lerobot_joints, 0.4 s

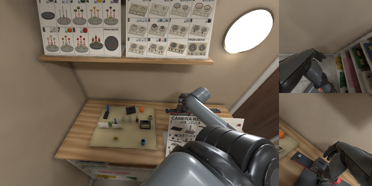R joints -42 38 29 121 28 -60 38, 303 -606 1093, 0 -2 -100, 73 -69 1, 44, tips 17 17 124, 26 77 125, 6 77 125, -13 41 66. L joints -28 6 9 74 61 -35 19, 245 303 725, 26 -76 -60, -49 -64 59, 96, tips 17 13 122, 29 -106 123, 6 -107 125, -18 -107 121. Torso joints 894. Base. Head -40 42. Camera 114 -54 1655, 57 -48 -67, -64 -77 0
{"right_j1.pos": -42.3, "right_j2.pos": 38.5, "right_j3.pos": 28.8, "right_j4.pos": 121.3, "right_j5.pos": 28.4, "right_j6.pos": -60.3, "right_j7.pos": 37.5, "right_grip.pos": 46, "right_thumb_x.pos": 17.2, "right_thumb_y.pos": 16.5, "right_thumb_z.pos": 123.6, "right_index_x.pos": 26.3, "right_index_y.pos": 77.0, "right_index_z.pos": 124.6, "right_middle_x.pos": 5.6, "right_middle_y.pos": 77.3, "right_middle_z.pos": 125.1, "right_ring_x.pos": -13.1, "right_ring_y.pos": 40.5, "right_ring_z.pos": 66.4, "left_j1.pos": -27.6, "left_j2.pos": 6.3, "left_j3.pos": 9.5, "left_j4.pos": 73.9, "left_j5.pos": 61.0, "left_j6.pos": -34.6, "left_j7.pos": 19.3, "left_grip.pos": 100, "left_thumb_x.pos": 16.9, "left_thumb_y.pos": 12.7, "left_thumb_z.pos": 121.9, "left_index_x.pos": 29.1, "left_index_y.pos": -106.0, "left_index_z.pos": 123.5, "left_middle_x.pos": 5.6, "left_middle_y.pos": -106.9, "left_middle_z.pos": 124.6, "left_ring_x.pos": -18.0, "left_ring_y.pos": -107.0, "left_ring_z.pos": 121.0, "t1.pos": 893.7, "forward.pos": 0.0, "left.pos": 0.0, "turn_left.pos": 0.0, "pan.pos": -39.9, "tilt.pos": 41.9}

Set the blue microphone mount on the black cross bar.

{"right_j1.pos": -38.5, "right_j2.pos": 38.0, "right_j3.pos": 24.5, "right_j4.pos": 127.4, "right_j5.pos": 20.5, "right_j6.pos": -70.1, "right_j7.pos": 47.8, "right_grip.pos": 48, "right_thumb_x.pos": 17.1, "right_thumb_y.pos": 15.6, "right_thumb_z.pos": 123.6, "right_index_x.pos": 26.2, "right_index_y.pos": 77.6, "right_index_z.pos": 124.6, "right_middle_x.pos": 5.6, "right_middle_y.pos": 78.3, "right_middle_z.pos": 124.1, "right_ring_x.pos": -13.3, "right_ring_y.pos": 40.4, "right_ring_z.pos": 66.2, "left_j1.pos": -27.6, "left_j2.pos": 6.3, "left_j3.pos": 9.5, "left_j4.pos": 73.9, "left_j5.pos": 60.8, "left_j6.pos": -34.6, "left_j7.pos": 19.5, "left_grip.pos": 100, "left_thumb_x.pos": 16.9, "left_thumb_y.pos": 12.7, "left_thumb_z.pos": 121.9, "left_index_x.pos": 29.1, "left_index_y.pos": -106.0, "left_index_z.pos": 123.5, "left_middle_x.pos": 5.6, "left_middle_y.pos": -106.9, "left_middle_z.pos": 124.6, "left_ring_x.pos": -18.0, "left_ring_y.pos": -107.0, "left_ring_z.pos": 121.0, "t1.pos": 893.6, "forward.pos": 0.0, "left.pos": 0.0, "turn_left.pos": 0.0, "pan.pos": -39.9, "tilt.pos": 41.9}
